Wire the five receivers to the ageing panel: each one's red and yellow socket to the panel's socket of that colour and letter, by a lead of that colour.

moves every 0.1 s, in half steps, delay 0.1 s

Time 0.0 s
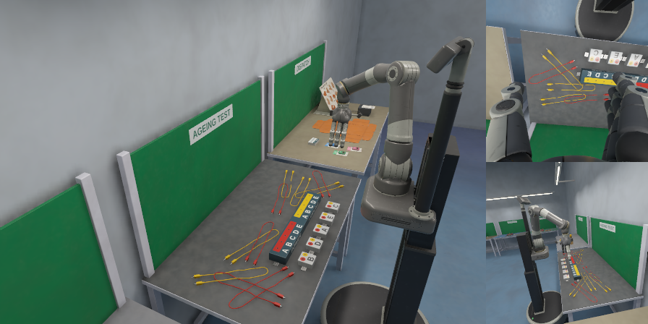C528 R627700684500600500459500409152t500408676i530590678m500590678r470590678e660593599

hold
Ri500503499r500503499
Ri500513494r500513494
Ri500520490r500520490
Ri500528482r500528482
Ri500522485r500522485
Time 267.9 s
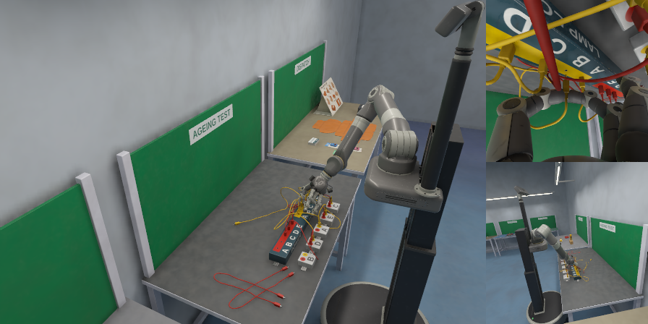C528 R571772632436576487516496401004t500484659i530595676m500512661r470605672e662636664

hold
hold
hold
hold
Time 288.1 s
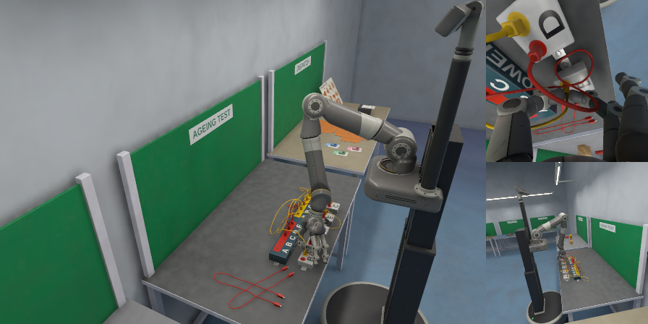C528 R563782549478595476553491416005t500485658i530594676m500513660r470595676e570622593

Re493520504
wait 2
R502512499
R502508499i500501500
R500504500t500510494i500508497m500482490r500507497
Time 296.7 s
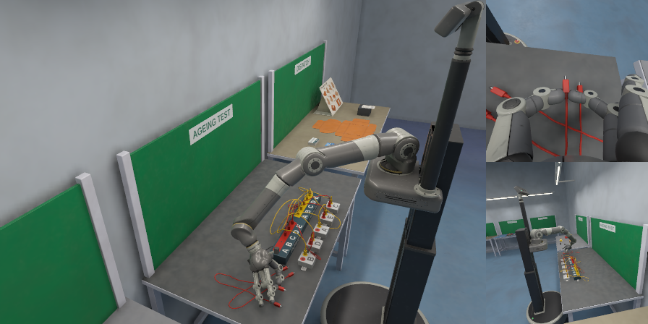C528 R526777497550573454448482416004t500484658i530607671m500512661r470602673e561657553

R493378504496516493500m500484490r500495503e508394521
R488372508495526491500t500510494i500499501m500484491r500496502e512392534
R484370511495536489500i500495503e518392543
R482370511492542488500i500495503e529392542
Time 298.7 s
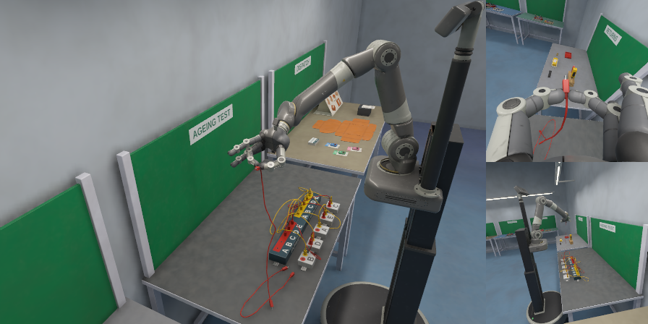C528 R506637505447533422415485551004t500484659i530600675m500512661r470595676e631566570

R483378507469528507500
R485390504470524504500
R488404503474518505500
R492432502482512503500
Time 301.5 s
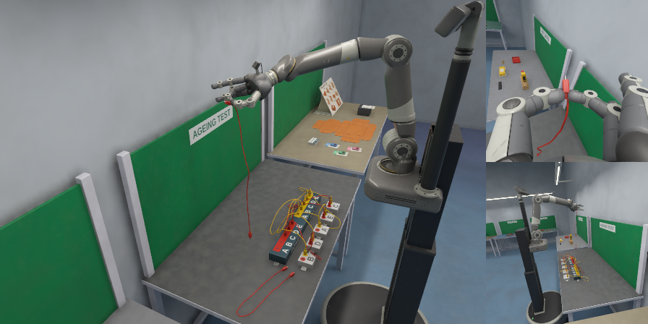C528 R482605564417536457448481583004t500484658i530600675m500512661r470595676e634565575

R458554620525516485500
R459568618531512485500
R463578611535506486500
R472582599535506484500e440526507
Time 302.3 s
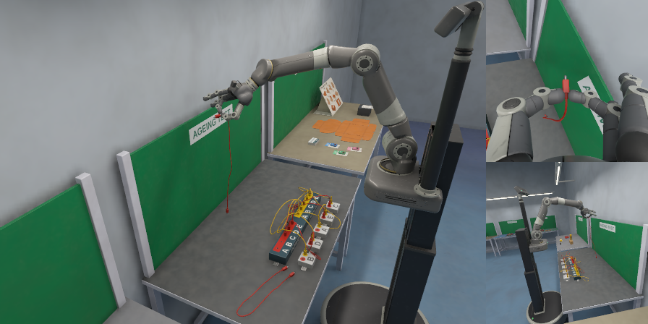C528 R470638608427568490451459577004t500484658i530600675m500512661r470595676e611575580

R538600504511516474500
R551604481513512473500
R560608464517506472500
R569610451522498469500
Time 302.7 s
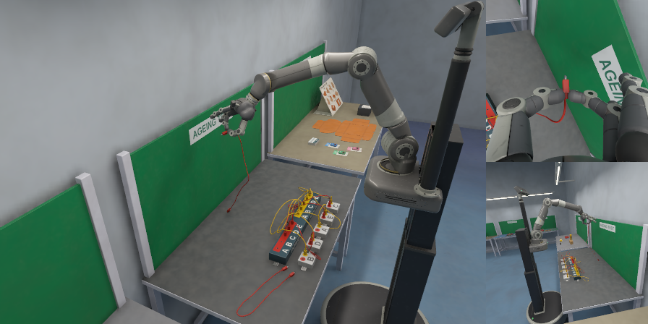C528 R479661608441581503450461577004t500484659i530600675m500512661r470595676e609575572

R575608443526492468500
R578610438529488469500
R577612436530486468500
R577612436532482468500e481524414
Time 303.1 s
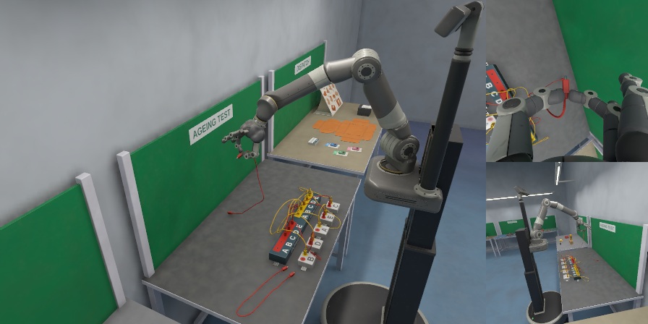C528 R496685597459590517436459565004t500484658i530600675m500512661r470595676e607577559

R575612437533478470500e481532404
R577612436535476469500e480542395
R578612438537476471500e480554387
R576612439540472472500e485568375
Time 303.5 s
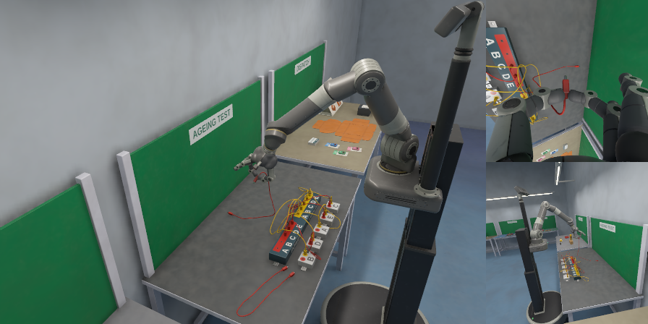C528 R513709584475590535418461543004t500484658i530600675m500512661r470595676e603586537

R573614442542466471500e491586367
R566614448542462471500e498602370
R558612454541458469500e502614377
R548612463537460471500
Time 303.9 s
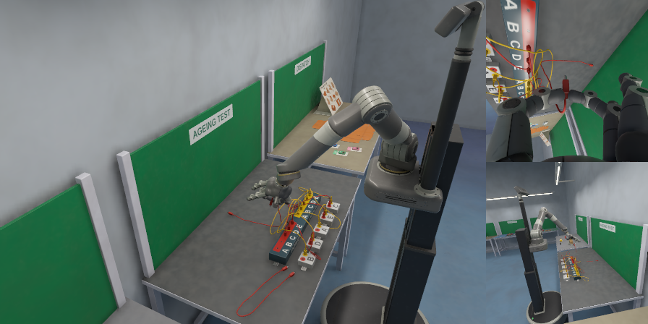C528 R528734572481580556404472508004t500484658i530600675m500512661r470595676e603607509

R539612470532464474500
R529610479522474481500
R523602485513482488500
R512586492507490494500
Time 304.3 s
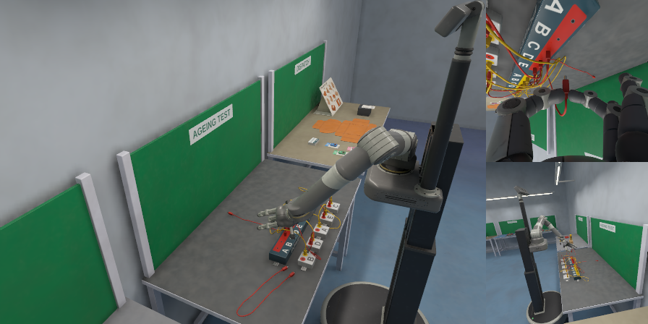C528 R535758567479570568402490480004t500484658i530600675m500512661r470595676e603633494

R505568496
R502544499
R500526500
R500512500
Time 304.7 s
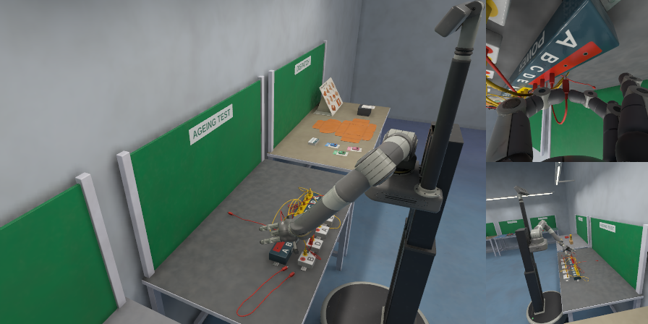C528 R537771566478569569403492477004t500484658i530600675m500512661r470595676e602643492

hold
hold
hold
R500508500506498498500
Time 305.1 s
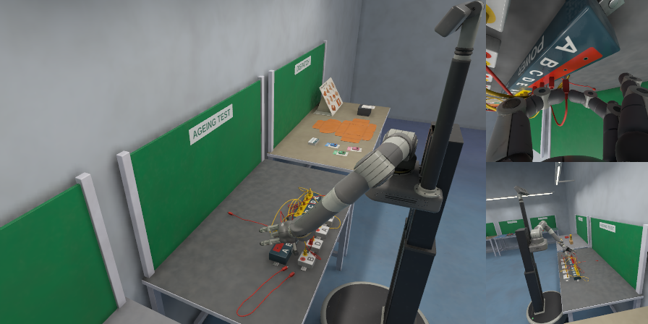C528 R537772566478569569403492477004t500484658i530600675m500512661r470595676e601643492

R500518500510496499500
R500516500508496500500
R500508500
R501506502
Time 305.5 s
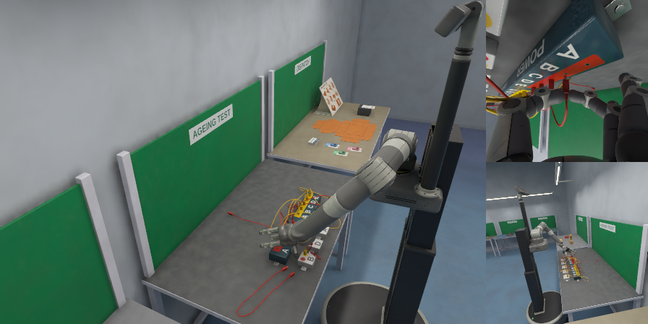C528 R536775566477566572403494475004t500484658i530600675m500512661r470595676e603649490

R500506500
R500504500
R500504500
hold
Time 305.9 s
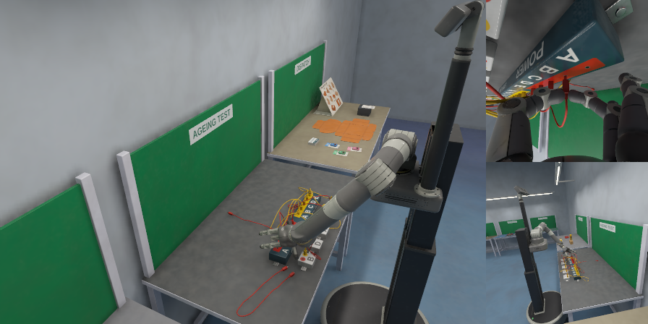C528 R536776566477566572403494475004t500484658i530600675m500512661r470595676e603650490

hold
hold
hold
R501504502500502500500t500512493i500499500m500482489
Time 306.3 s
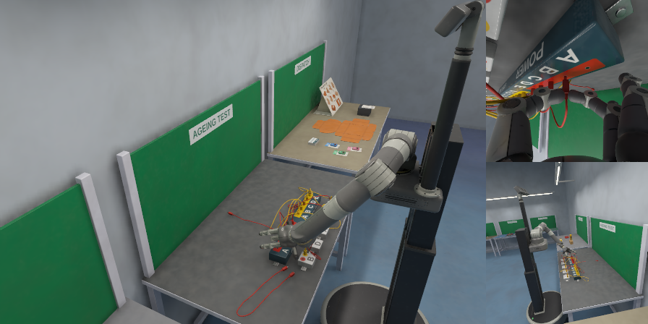C528 R536776566477566572403494475004t500484658i530600675m500512661r470595676e603650490

R501506502496504501500t500515491m500477485r500501500
R501506502487502499500t500515490i500499500m500476484
R501504504476498495500i500497501
R501502504469498492500t500516490r500499500
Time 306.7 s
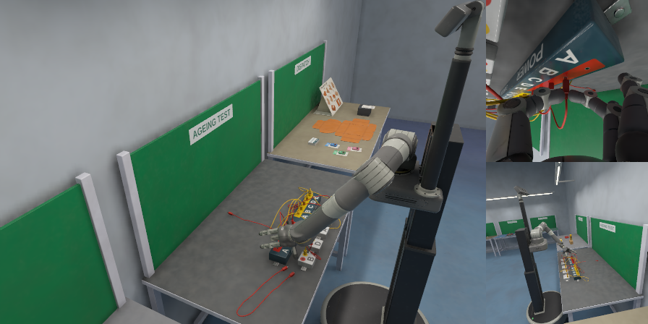C528 R537777566478570568403493476004t500484658i530598675m500512661r470596676e599644494

R499502504469498492500i500497501
R499502502469498492500
R499502502469498492500
R499502504467498493500
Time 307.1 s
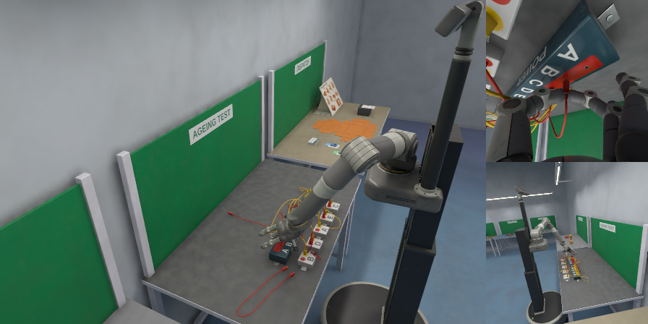C528 R537777566482585550403493476004t500484659i530595676m500512661r470594676e588629509

R499502504467498493500
R499502504469498492500
R499502502469498492500
R499504502469498492500
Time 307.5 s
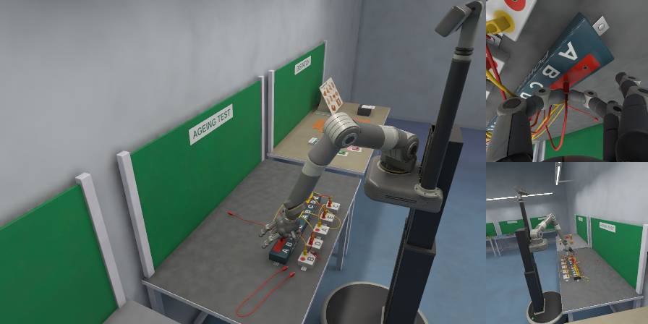C528 R537777567486595529403493476004t500484659i530595676m500512661r470595676e577618534

R499504504471498494500
R499502502480498495500
hold
R499504498496500499500
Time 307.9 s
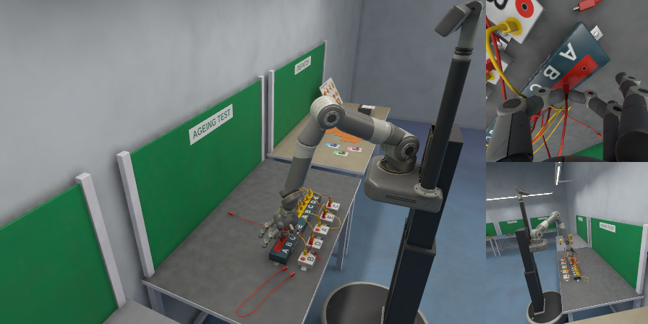C528 R537777567490599513403493476004t500484659i530595676m500512661r470595676e573614553

hold
hold
R498506501
R500508500t500520486m500469477
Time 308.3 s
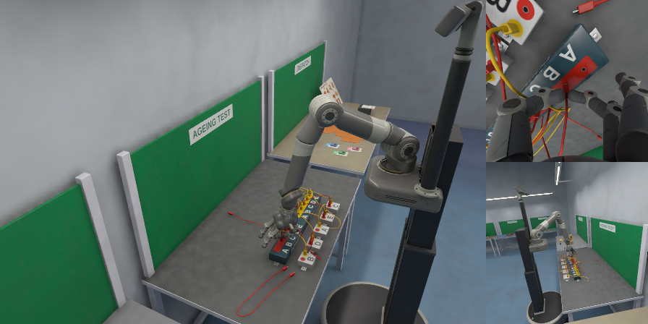C528 R537777567490599512403493476004t500484659i530595676m500512661r470595676e572614555

R500510500t500521485m500467475
R500514500t500522485
R500516500m500467474
R500516500
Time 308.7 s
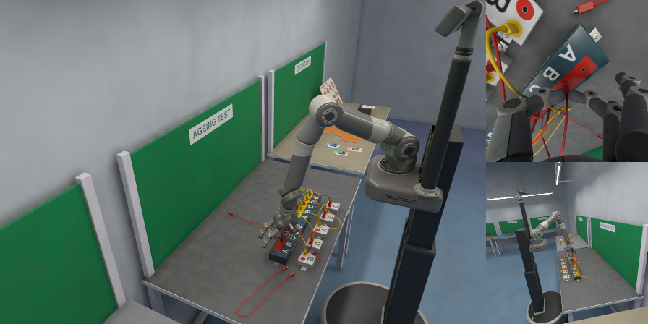C528 R537777567490599512403493476004t500485658i530595676m500512661r470595676e572615555

R500516500
R501514502
hold
hold
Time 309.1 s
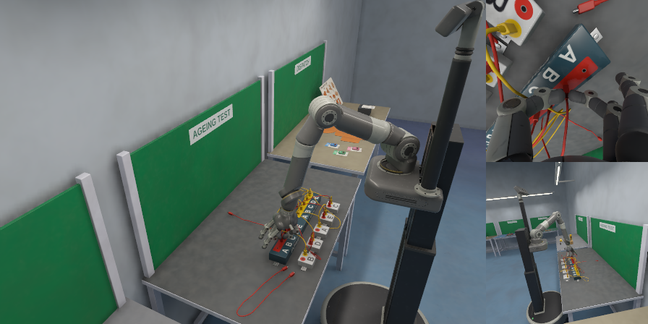C528 R536778567489599512403492476004t500485658i530595676m500512661r470595676e572615554

R500510500
R500508500t500521486m500467475
R500504500t500515490i500508496m500475483r500508496
R500502500t500503496i500520489m500492493r500520489
R501500502t500495500i500522487m500506499r500524486
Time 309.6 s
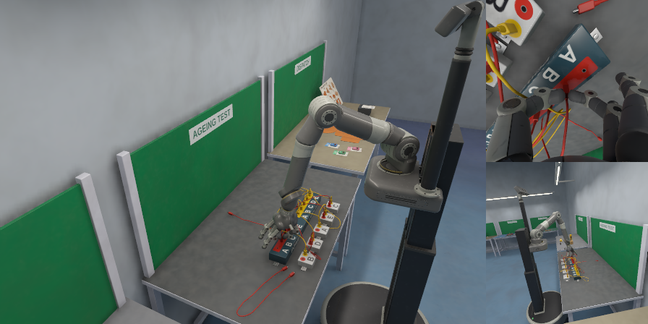C528 R536778567490599512403493476004t500485658i530598675m500512661r470598674e572615555

R500496500t500493500i500520487m500508499r500520487
R502478499t500493500i500514489m500510500r500514489
R506460498t500496500m500506501e520466496
R514440498m500502500e533448499
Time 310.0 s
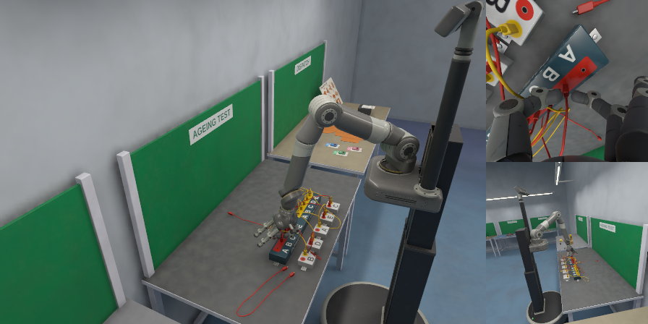C528 R537775566490599511403493476018t500479658i530622659m500520660r470622659e574611555

R523422500i500504496m500499500e546430508
R538406504e560414514
R548404507e570412517
R535434505e550442515
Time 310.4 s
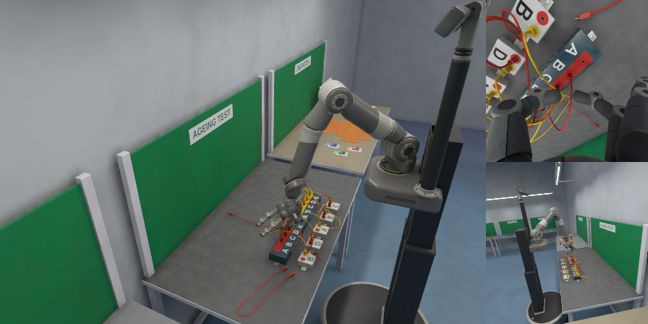C528 R543757567489599511403492476019t500478657i530621660m500520660r470625657e587593557

R513468502e524474510
R497480503499502498500e513486511
R493476506500506500500e516484512
R489476513497514505500
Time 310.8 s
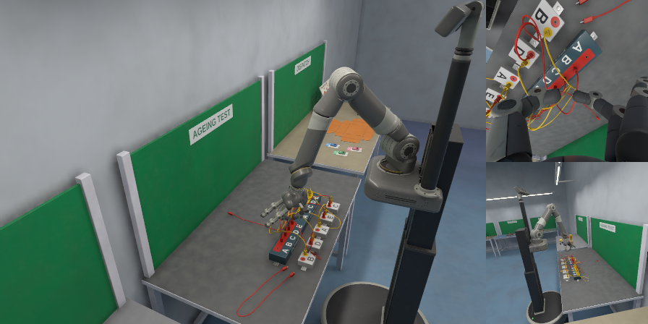C528 R545748568489599511403492477019t500478658i530621660m500519660r470625657e592588559

R481484522493526510500
R468494534488540518500
R457498546486552523500
R455500553484558525500
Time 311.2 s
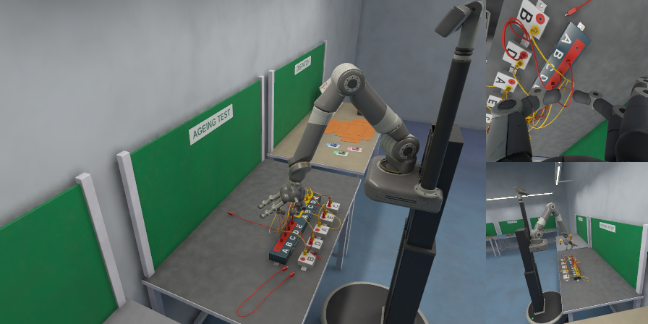C528 R540745573482598508402482502018t500478658i530622660m500519660r470625657e592587565

R452500558485560527500
R450500558485558527500
R449500554485556527500
R447500555484554525500
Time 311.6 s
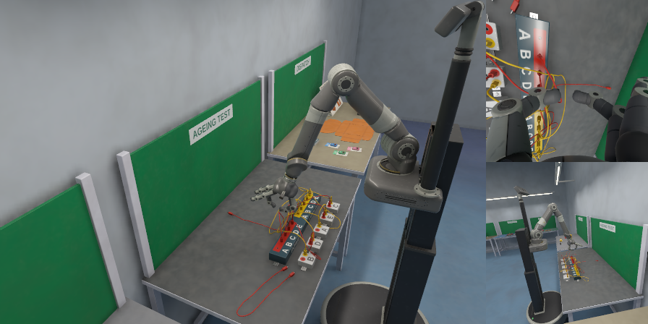C528 R529745585467594509418467547018t500478658i530622660m500519660r470625657e589590571

R449502554486552525500
R449502554486552525500
R449500554488550524500
R451500554488548524500
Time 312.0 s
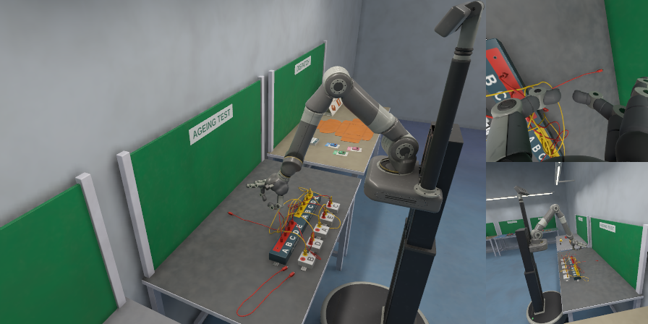C528 R517746598455588515451462579018t500478658i530622660m500519660r470625657e585594576

R449500554488548524500
R448502552490548524500
R448502552492546523500
R448504550492544523500
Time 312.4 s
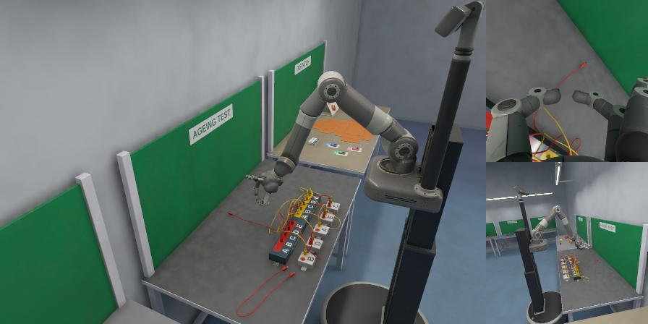C528 R505746610447581526490464593018t500478658i530622660m500519660r470625657e580601578

R448512550490544524500
R448530552493544525500e459560487
R448548552495544526500
R449572546495542526500
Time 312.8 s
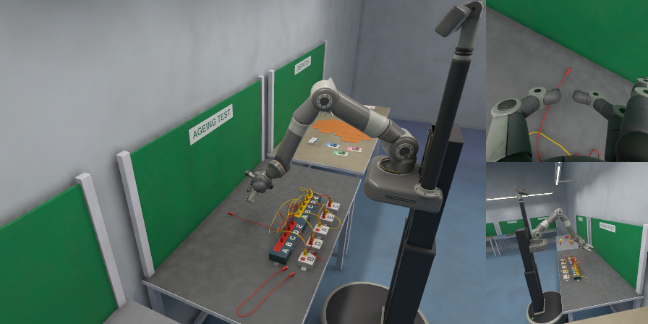C528 R494750622444574539528473592018t500478658i530622660m500519660r470625657e571613576

R454590542495538526500
R464602535498530521500
R476602524499520517500
R486592510499510511500
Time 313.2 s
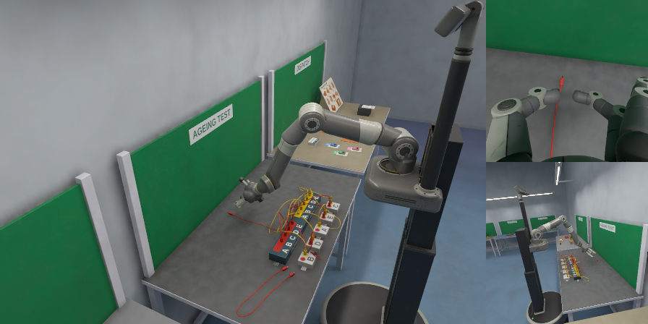C528 R484769631445566551555483582018t500478658i530622660m500519660r470625657e562639577

R495574504500504506500
R500550500
R502532499
R499514498
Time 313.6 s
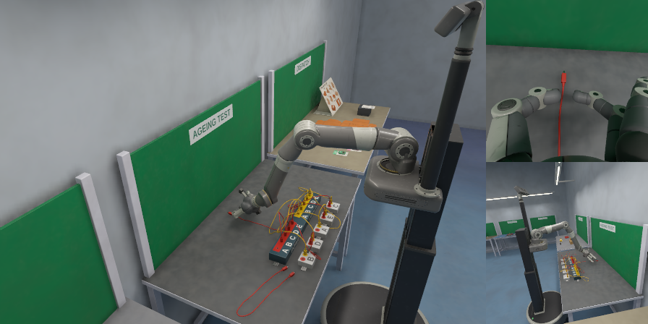C528 R483783632444563553559486580018t500478658i530622660m500519660r470625657e560651578

hold
hold
hold
R495502504
R488504510
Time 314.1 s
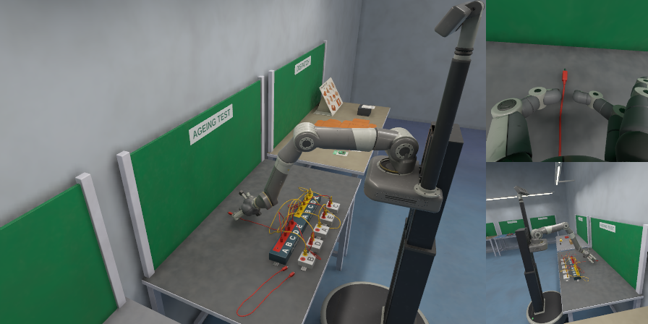C528 R483785632444564553558486580018t500478658i530622660m500519660r470625657e560652579

R480508516
R471514523
R471522523
R474524520
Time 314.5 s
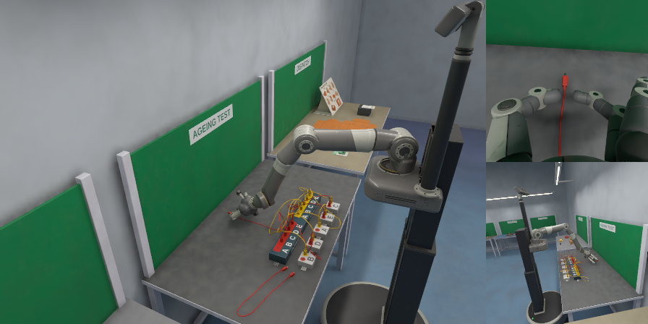C528 R478787636444564553558485580018t500478658i530622660m500519660r470625657e560658580

R481524514
R490522507
R497516503
R499508502
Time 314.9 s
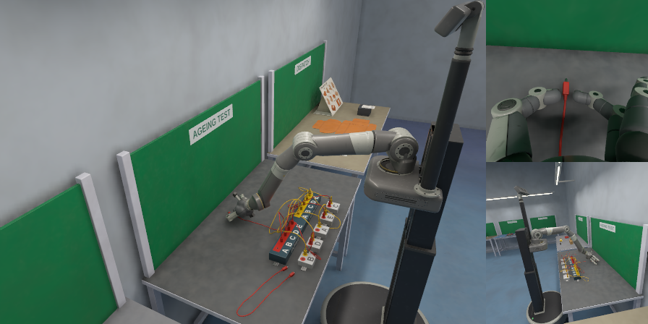C528 R474792639444564553558485580018t500478658i530622660m500519660r470625657e560664581

R501504502
hold
R500500500
Rt500505500i500503497m500495500
hold
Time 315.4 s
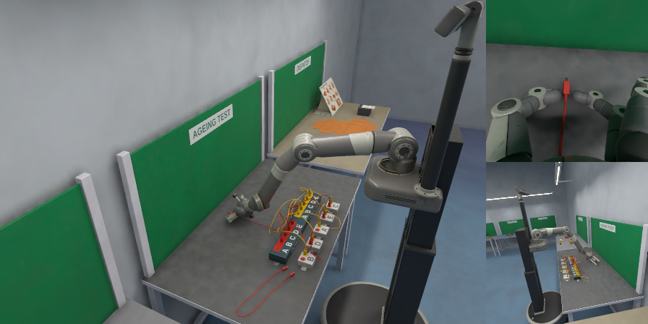C528 R474793639444564553558486580018t500478658i530622660m500519660r470625657e560665581

hold
Rt500504500m500495500
Rt500503500m500495500
Rt500503500
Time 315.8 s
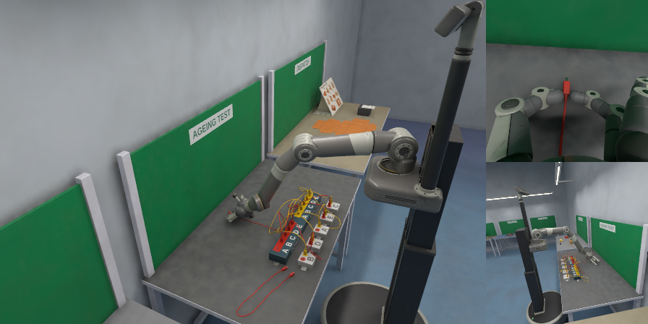C528 R474793639444564553558486580007t500483658i530621661m500514660r470625657e560665581

Rt500499500m500499500
Rt500502498i500503498m500496497r500497503
Ri500501499r500495504
Rt500504498m500495498r500494505
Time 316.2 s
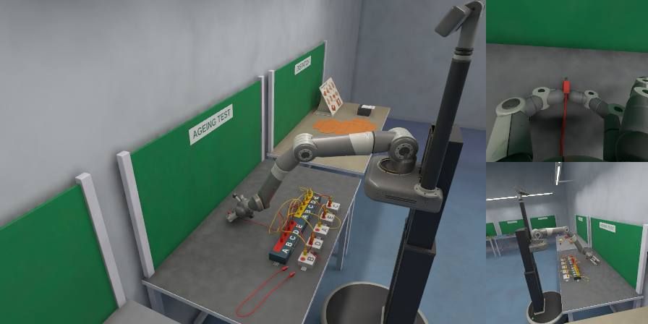C528 R474793639444564553558486580005t500483658i530622660m500512660r470624657e560665581

Ri500498502m500495498
R500498500t500504498i500496503m500494497r500495504
R500492500t500504498i500495504m500493497r500494504
R500484500t500505498i500497502m500492496r500494505
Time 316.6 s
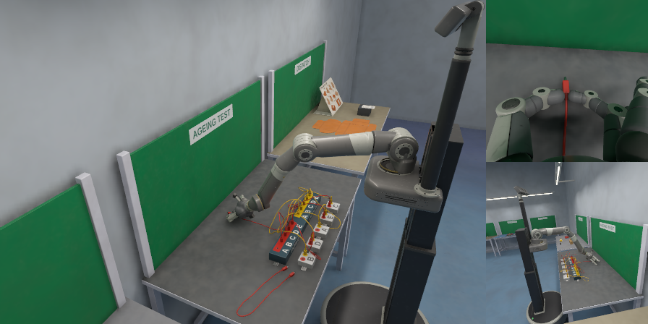C528 R474793639444564553558485580005t500484658i530619662m500512660r470618662e560664581

R500476500t500506497i500496503m500491495r500495503
R500468500i500495503m500490495r500497503
R500472500t500507496i500494504m500489494r500497502
Ri500495503r500497502
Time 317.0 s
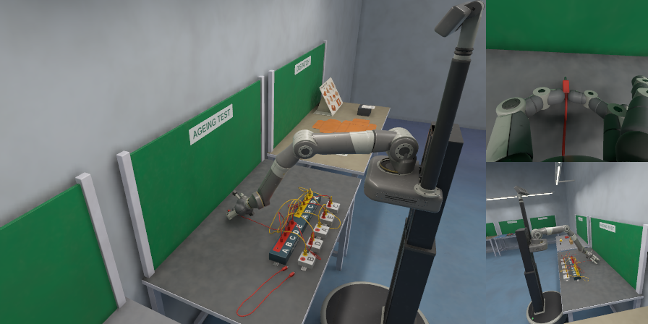C528 R474787639443564553558486580005t500484658i530614666m500512660r470613666e560659581

R500498500t500508496i500497502m500488494r500499501
Rt500508495i500497502m500487493r500498501
hold
Rt500510495i500497502m500485492r500499500
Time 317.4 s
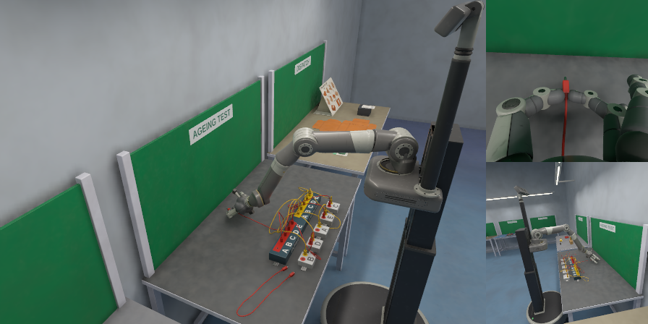C528 R474786639444564553558486580005t500484658i530609668m500512660r470609669e560658581

R500494500t500510494i500496502m500485491r500497502
R500486500t500511494i500495503m500484490r500494503
R500468500501500498500i500494504m500483489r500493504
R499446498501498498500t500511493i500493504r500493504
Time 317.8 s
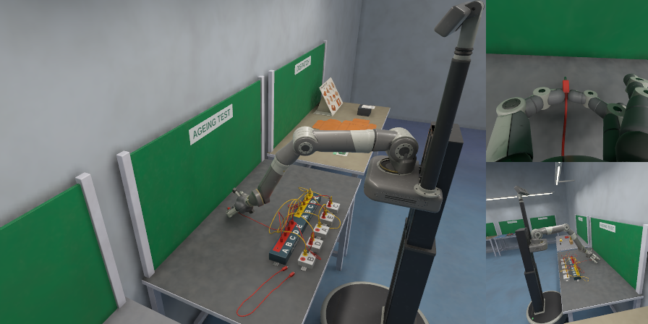C528 R474783639444564553558485580004t500484658i530604671m500512661r470604671e560655580

R497428490505492496500i500493504r500493504
R497416482510486493500m500484490r500493503
R497408470519476486500t500510494i500495502
R496408457526468482500r500496501
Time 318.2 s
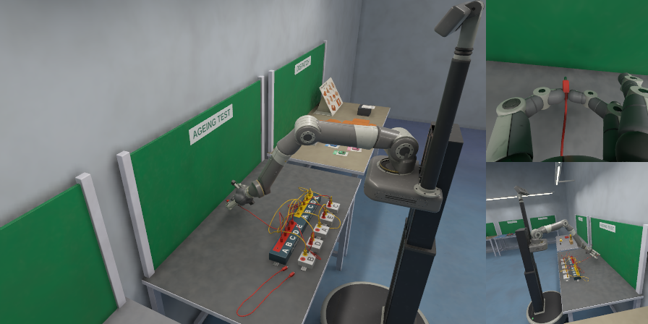C528 R473765635441563551547475584004t500484658i530598675m500512661r470596675e562639576

R498412449533460478500r500498501e517432435
R499418444535456477500
R502432441537454477500m500485491
R505452444538456479500
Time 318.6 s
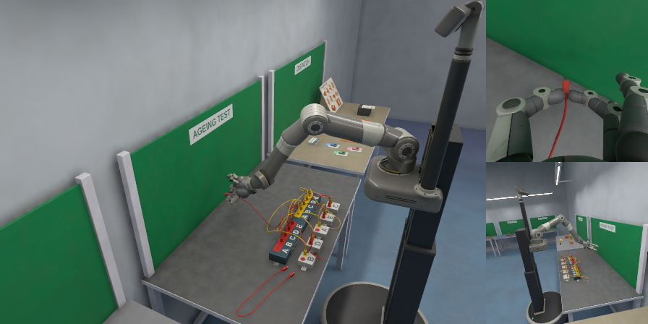C528 R473748622435560547512447584004t500484658i530595676m500512661r470595676e567624563

R507472446538456479500
R509488445538454479500
R514498446538456481500
R518500447539456483500
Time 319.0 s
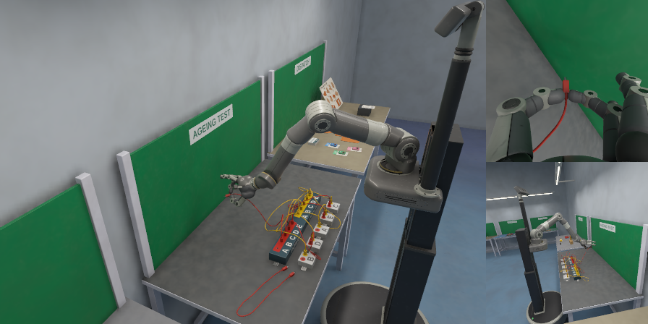C528 R476744610429557541476426563004t500484658i530595676m500512661r470595676e569620554

R522500446539456483500
R522500448537456483500
R525500449537456483500
R529502450537456485500
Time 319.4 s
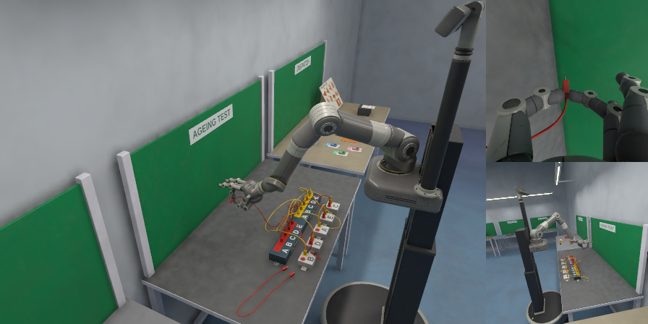C528 R481744598424556532450417526004t500484658i530595676m500512661r470595676e572619545

R533502449535456486500
R538502450535456486500e517498458
R539498454536456488500
R542500450536456488500
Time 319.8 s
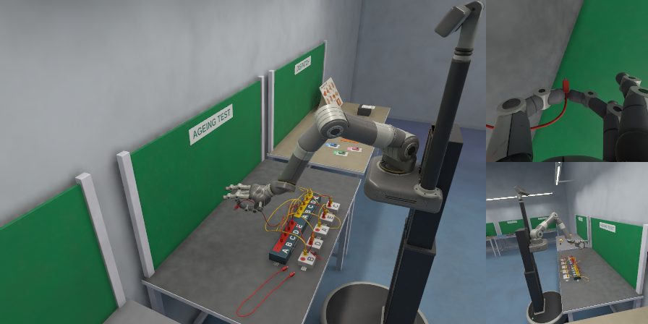C528 R489744587420557521440422484004t500484658i530595676m500512661r470594676e576618536

R544500452536456488500
R547500453535456490500
R549500455533454491500
R554500455533454491500e522500460
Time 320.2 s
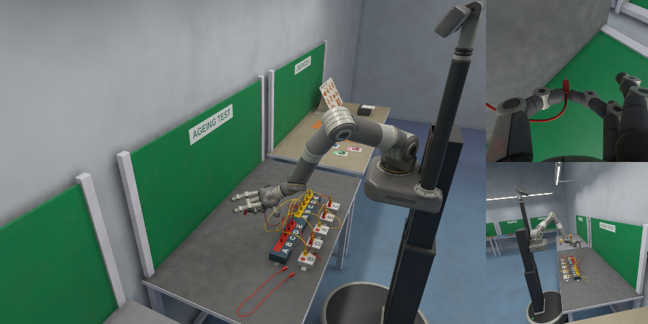C528 R499744576420559509447436444004t500484658i530595676m500512661r470594676e580617528

R556500455531454491500
R560500456531456493500
R561498460529456494500
R565500458529454492500
